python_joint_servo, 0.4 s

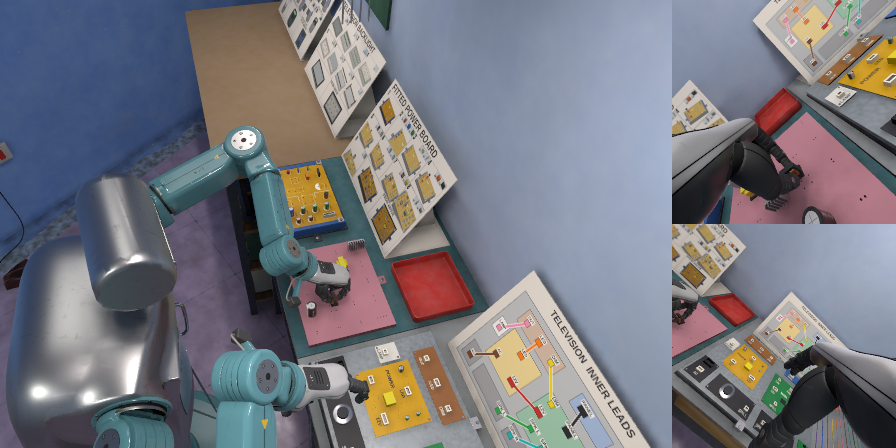R joints 137 65 -73 130 98 -101 65, 403 -252 1120, 0 0 -100, 100 0 0, 96, tips 15 -12 123, 21 106 124, 4 106 125. L joints 116 24 -101 118 58 -85 100, 515 52 914, 5 0 -100, -100 -4 -5, 3, tips 15 -34 124, 16 -60 125, 7 -44 68. Torso joints 196. Base. Camera 317 -536 1916, 20 61 -76, 96 -28 3
right.servo_j([2.394, 1.139, -1.278, 2.269, 1.711, -1.771, 1.141])
right.gripper.move(0.096)
right.move_thumb(0.015, -0.012, 0.123)
right.move_index(0.021, 0.106, 0.124)
right.move_middle(0.004, 0.106, 0.125)
left.servo_j([2.027, 0.423, -1.762, 2.064, 1.011, -1.477, 1.745])
left.gripper.move(0.003)
left.move_thumb(0.015, -0.034, 0.124)
left.move_index(0.016, -0.060, 0.125)
left.move_middle(0.007, -0.044, 0.068)
torso.move(0.196)
base.move(0.000, 0.000, 0.000)

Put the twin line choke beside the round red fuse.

left.servo_j([2.038, 0.436, -1.752, 2.069, 1.028, -1.481, 1.731])
left.gripper.move(0.000)
left.move_thumb(0.017, -0.048, 0.119)
left.move_index(0.018, -0.046, 0.120)
left.move_middle(0.007, -0.044, 0.065)
